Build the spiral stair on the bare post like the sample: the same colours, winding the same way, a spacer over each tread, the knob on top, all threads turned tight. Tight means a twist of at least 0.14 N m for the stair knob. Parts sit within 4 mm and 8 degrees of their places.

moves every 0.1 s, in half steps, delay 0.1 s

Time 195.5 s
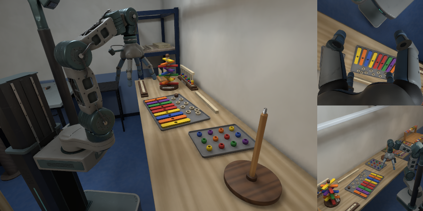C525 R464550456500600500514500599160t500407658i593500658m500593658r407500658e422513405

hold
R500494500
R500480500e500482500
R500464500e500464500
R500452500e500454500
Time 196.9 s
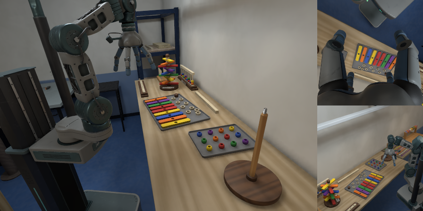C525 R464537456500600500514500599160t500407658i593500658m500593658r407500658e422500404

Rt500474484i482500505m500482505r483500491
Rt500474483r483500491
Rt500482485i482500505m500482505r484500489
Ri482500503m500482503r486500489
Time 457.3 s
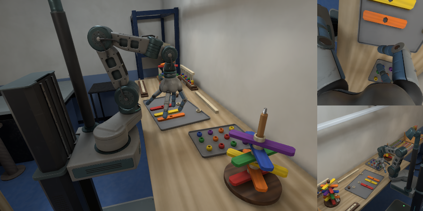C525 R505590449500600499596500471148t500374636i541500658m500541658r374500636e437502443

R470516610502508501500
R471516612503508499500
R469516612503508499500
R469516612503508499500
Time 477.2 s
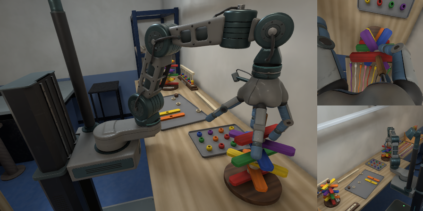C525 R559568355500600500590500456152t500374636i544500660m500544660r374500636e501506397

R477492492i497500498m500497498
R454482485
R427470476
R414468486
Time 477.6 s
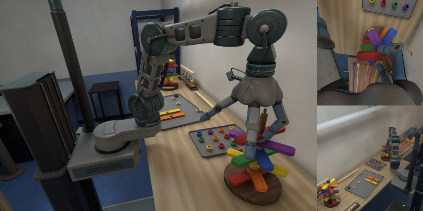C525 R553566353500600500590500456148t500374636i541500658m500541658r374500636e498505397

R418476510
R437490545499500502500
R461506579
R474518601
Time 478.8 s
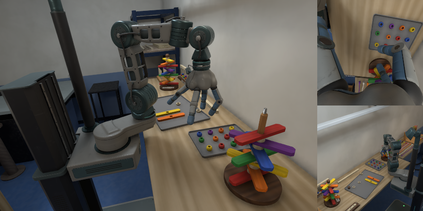C525 R531573403500600499590500456148t500374636i541500658m500541658r374500636e466501431

R485524610
R485526610
R484526609
R486524609
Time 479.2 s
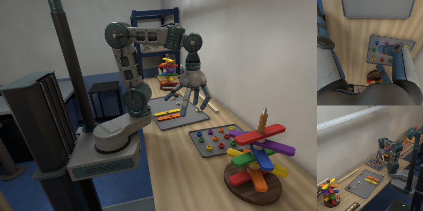C525 R528578426500600499590500455148t500374636i541500658m500541658r374500636e458501436

R486524609
R485526610
R485526610e500498524
R485524610
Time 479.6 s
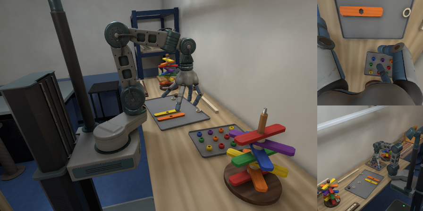C525 R524583449500600499590500455148t500374636i541500658m500541658r374500636e455501439

R485524610
R486524609
R486526609
R485526610
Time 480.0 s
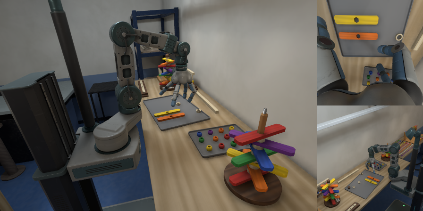C525 R521589472500600499589500455148t500374636i541500658m500541658r374500636e458501445

R485526610
R488524609
R488524609
R487524607
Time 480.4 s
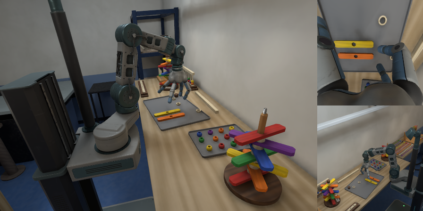C525 R518594495500600499589500455148t500374636i541500658m500541658r374500636e463502455

R486526604
R489534588
R496546560
R499548530
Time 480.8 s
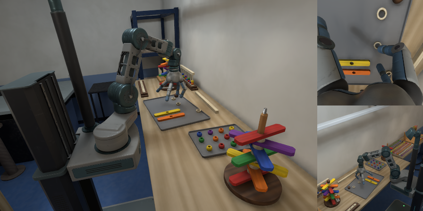C525 R515601515500600499590500455148t500374636i541500658m500541658r374500636e468507467

R502540510
R502524501
R503510499
hold
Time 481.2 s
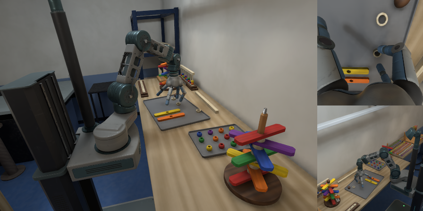C525 R515608518500600500590500456148t500374636i541500658m500541658r374500636e471510471

hold
hold
hold
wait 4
R501514498
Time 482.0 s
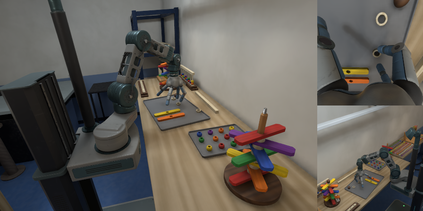C525 R515608518500600500590500456148t500374636i541500658m500541658r374500636e471510471

R501530498
R498536499
R500532500
R500518500
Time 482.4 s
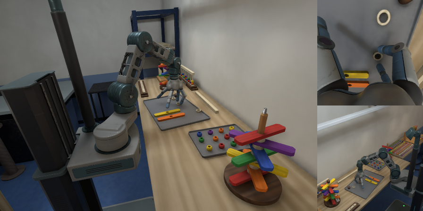C525 R515614518500600500590500456148t500374636i541500658m500541658r374500636e472511472

hold
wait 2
Ri497500501m500497501
hold
Ri497500501m500497501
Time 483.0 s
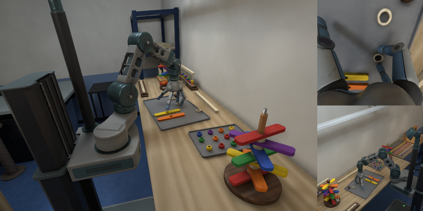C525 R515615518500600500590500456148t500374636i541500658m500541658r374500636e473512473

Ri497500501m500497501
Ri497500501m500497501
Ri497500501m500497501
Ri497500501m500497501
Ri497500501m500497501
Ri497500501m500497501
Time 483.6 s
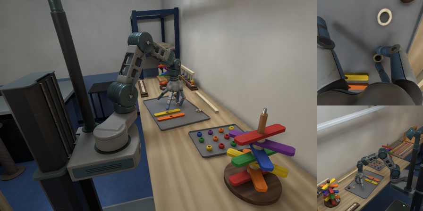C525 R515615518500600500590500456143t500374636i535500660m500535660r374500636e473512473

Ri497500501m500497501
Ri497500501m500497501
hold
Ri497500501m500497501
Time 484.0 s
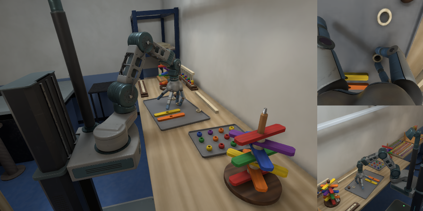C525 R515615518500600500590500456140t500374636i533500661m500533661r374500636e473512473

R501492498
R500476496
R506460478i497500500m500497500
R514450451i496500500m500496500
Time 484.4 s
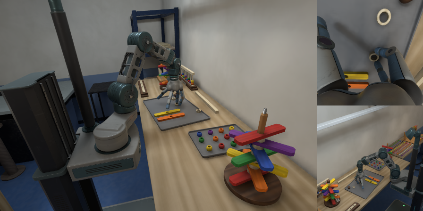C525 R515613517500600500590500456138t500374636i531500662m500531662r374500636e472511472

R524448427i496500500m500496500
R517466446i495500499m500495499
Ri494500499m500494499
R500502500i494500499m500494499
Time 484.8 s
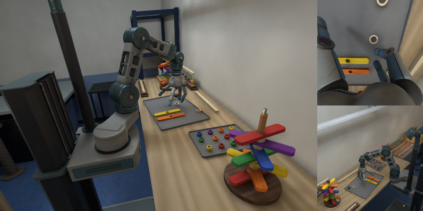C525 R519603506500600501590500456134t500374636i527500662m500526662r374500636e470506463

Ri495500499m500495499
Ri494500499m500494499
Ri503500500m500503500
Ri503500500m500503500
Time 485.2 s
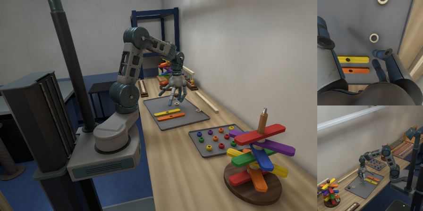C525 R519604506500600500590500456127t500374636i520500661m500520661r374500636e470506464

Ri503500500m500503500
Ri503500500m500503500
Ri503500500m500503500
Ri503500500m500503500
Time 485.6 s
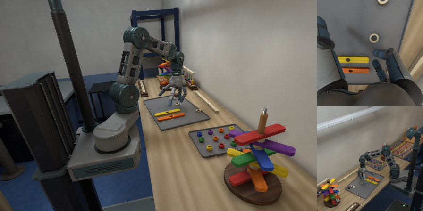C525 R519604506500600500590500456131t500374636i523500661m500523661r374500636e470506464

Ri503500500m500503500
Ri503500500m500503500
Ri503500500m500503500
Ri503500500m500503500
Ri503500500m500503500
Ri503500500m500503500
Ri503500500m500503500
Ri507500499m500507499
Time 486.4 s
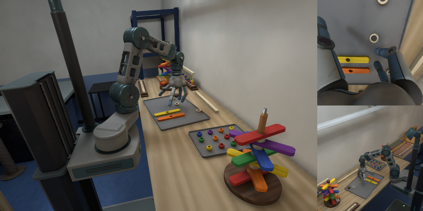C525 R519604506500600500590500456137t500374636i530500661m500530661r374500636e470506464

R494500508i507500499m500507499
R485502522i507500498m500507498
R478508538i507500498m500507498
R470512550i505500498m500505498
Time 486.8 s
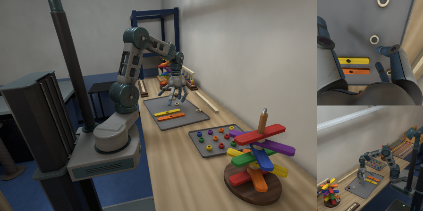C525 R517604508500600500590500456144t500374636i537500660m500537660r374500636e470507464

R475516543i503500498
R484518525i501500499m500501499
R496512509
R499504502
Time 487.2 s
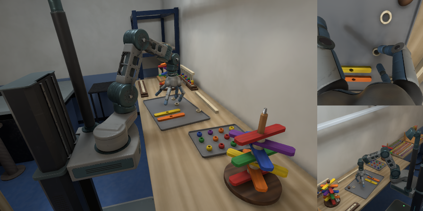C525 R513607516500600500590500456149t500374636i541500657m500541658r374500636e469509469

hold
hold
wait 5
R500508500
R500518500
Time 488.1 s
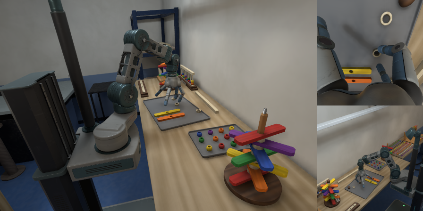C525 R512608516500600500590500456148t500374636i541500657m500541658r374500636e469509470

R500528500
R498530499
R498526499
R500518500
